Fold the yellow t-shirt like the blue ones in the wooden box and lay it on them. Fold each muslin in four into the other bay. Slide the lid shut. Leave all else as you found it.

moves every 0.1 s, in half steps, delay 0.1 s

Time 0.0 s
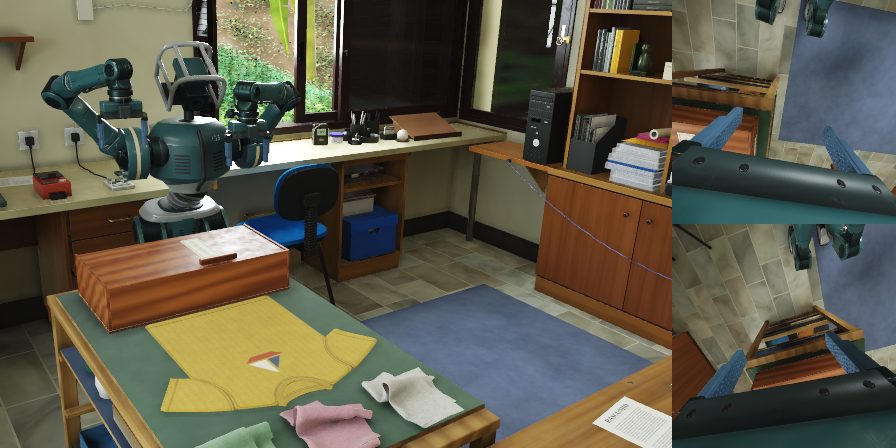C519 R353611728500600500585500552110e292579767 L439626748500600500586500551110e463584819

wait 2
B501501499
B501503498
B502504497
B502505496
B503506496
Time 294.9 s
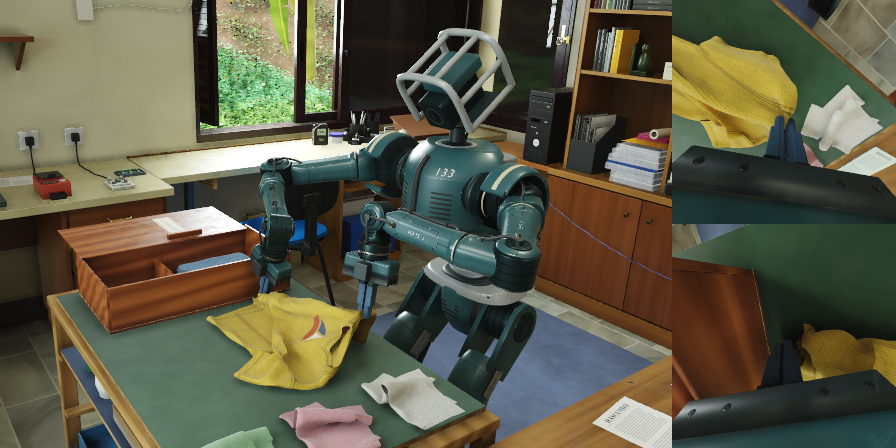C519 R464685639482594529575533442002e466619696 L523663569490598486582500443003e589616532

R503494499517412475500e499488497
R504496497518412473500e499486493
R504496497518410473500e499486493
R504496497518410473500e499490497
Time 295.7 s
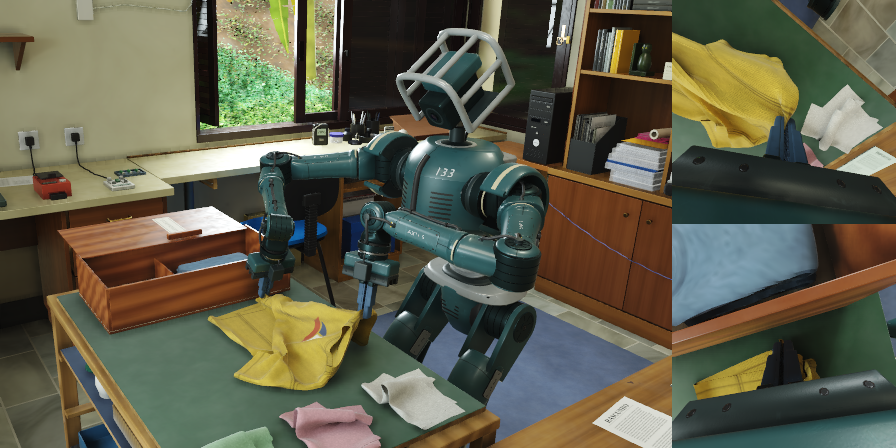C519 R463685639480594529581499559002e466615695 L523663569490598486582500443003e589616532

R505496498519412471500e500492496
R507496499519412471500e500492496
R507496499519410471500e500492496
R507496499519410471500e500492496
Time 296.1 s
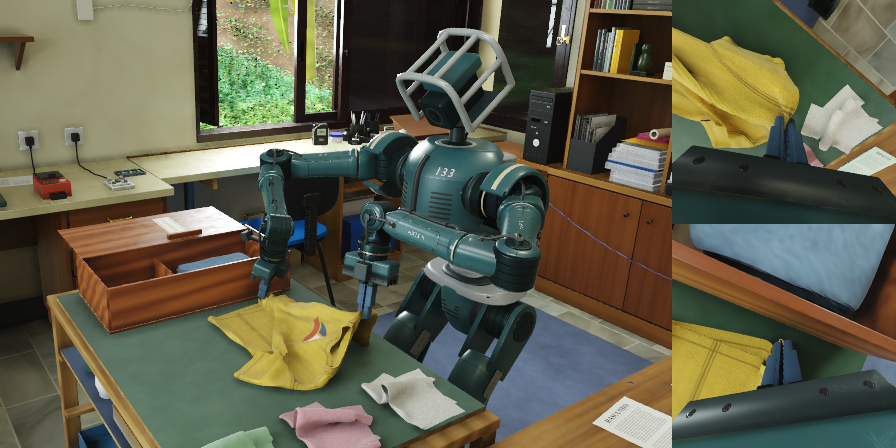C519 R463685639481594529518474595002e465613695 L523663569490598486582500443003e589616532

R507494499519412471500e500490491
R507494499519412471500e500486491
R506494501521412472500
R508494502520412474500e499490493
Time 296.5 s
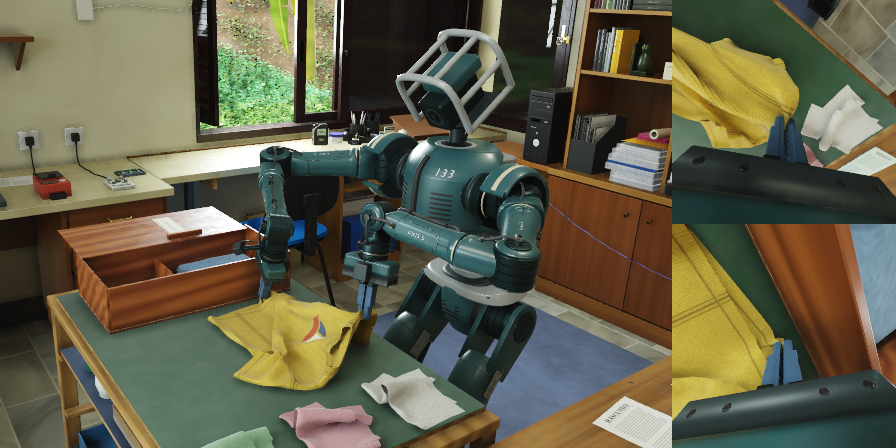C519 R463685639481594529459466585002e465611694 L523663569490598486582500443003e589616532

R506494501521412472500e500494496
R506494501520418474500e500496496
R505494503513448484500e501494498
Re500494496
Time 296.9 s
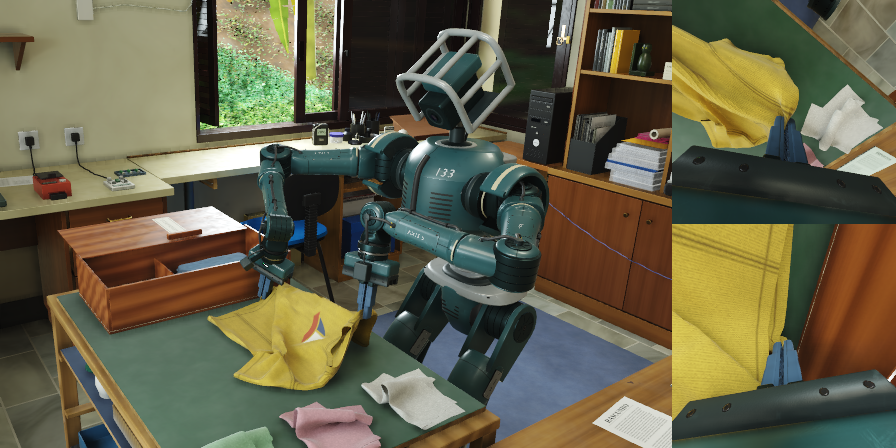C519 R463685639481594529412471538002e465610694 L523663569490598486582500443003e589616532

Re500498496
Re500500496
Re500500496
Re500500496
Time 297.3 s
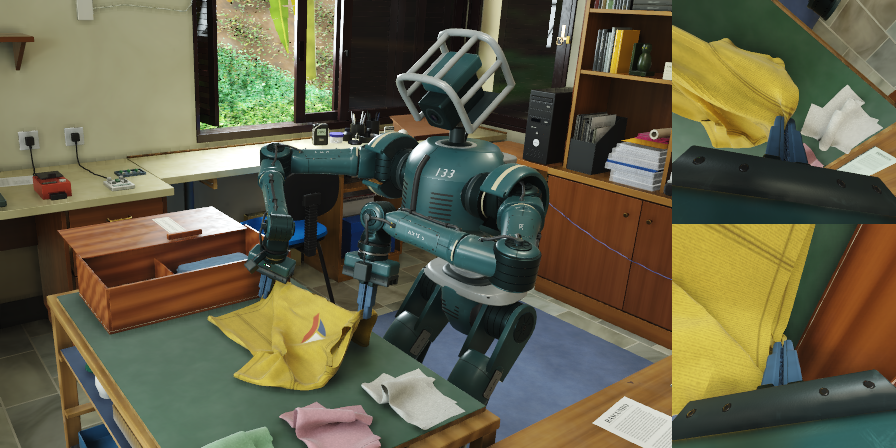C519 R464685639481594529409472530002e465610694 L523663569490598486582500443003e589616532

Re500500496
Re500500496
Re500500496
Re500500496
Re500500496
Re500500496
Re500500496
Re500500496
Re500500496
Re500500496
Re500500496
R502494501496526507500e499502497
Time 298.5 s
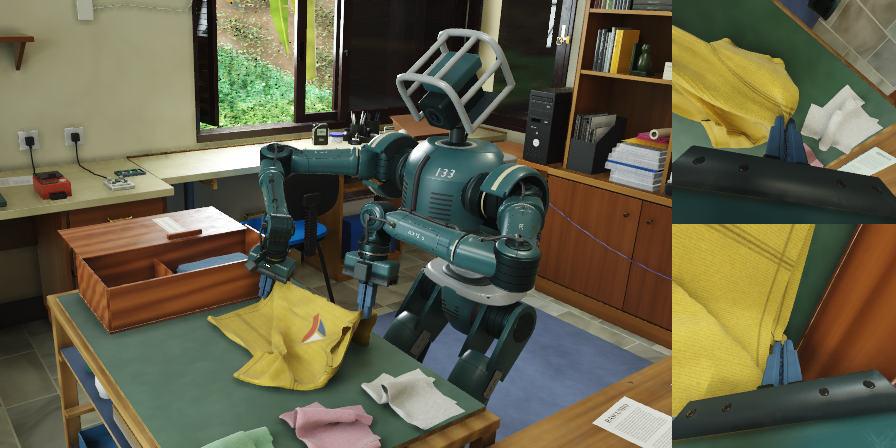C519 R464685639481594529409472530002e465610694 L523663569490598486582500443003e589616532

R502494501489558517500e501504498
R501496498485574521500e500502500
R503494499484578523500
R503494499484578523500e500504500
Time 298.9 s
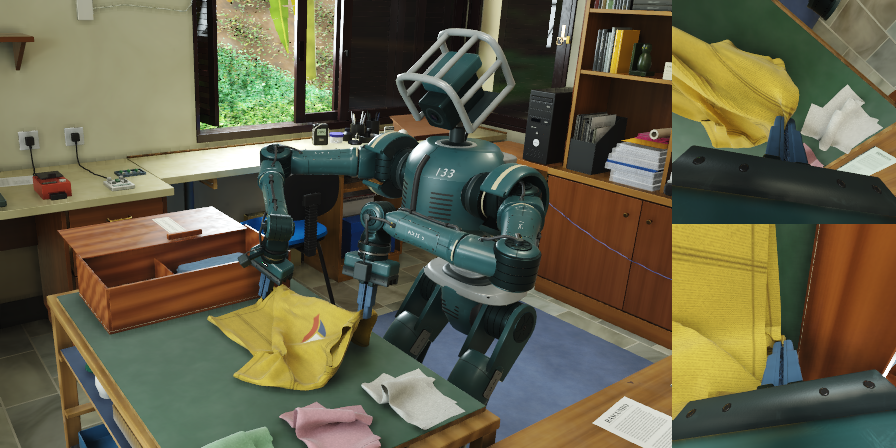C519 R464685639481594529428467561002e465610694 L523663569490598486582500443003e589616532

R502496501484578523500
R503496499484578523500e500506500
R503496499484578523500e501510498
R503496499484578523500e501510498
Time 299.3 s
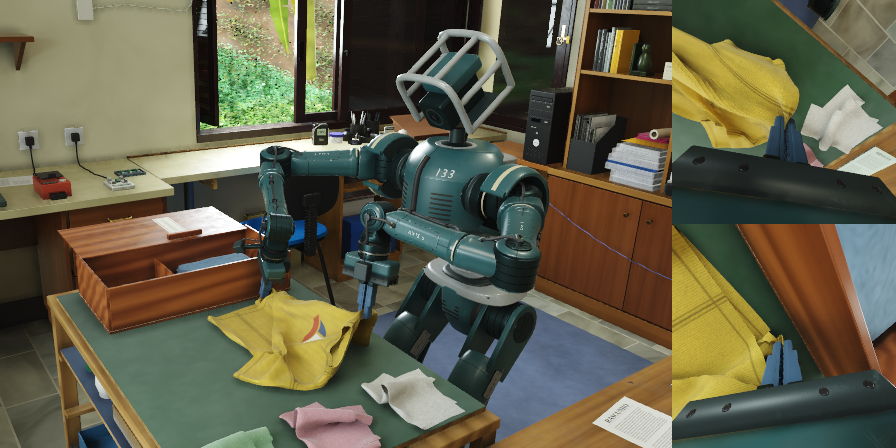C519 R464685639481594529488469594002e465613695 L523663569490598486582500443003e589616532

R501496498484580523500e500504500
R503496499484580523500e500504500
R503494499484578523500e500504500
R503496499484578523500e501510498
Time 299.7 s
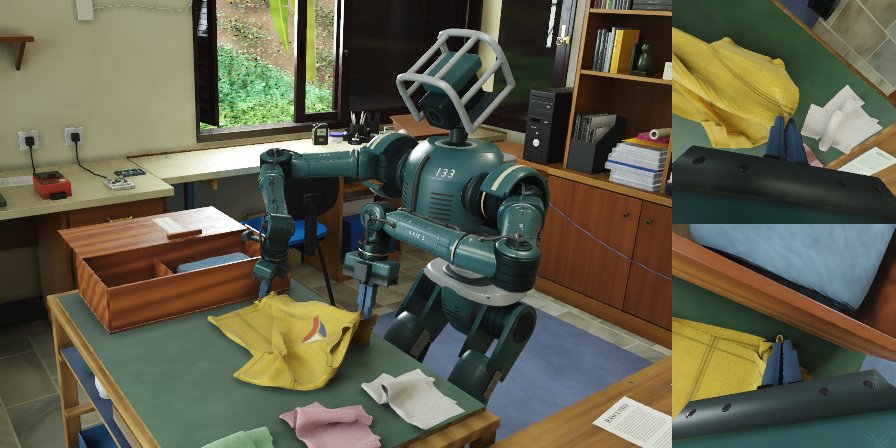C519 R464685639481594529547483586002e465614695 L523663569490598486582500443003e589616532

R501496498485576521500e501510498
R500496500488552514500e501506498
R503496499495522506500e500500500
R503496499e500498500
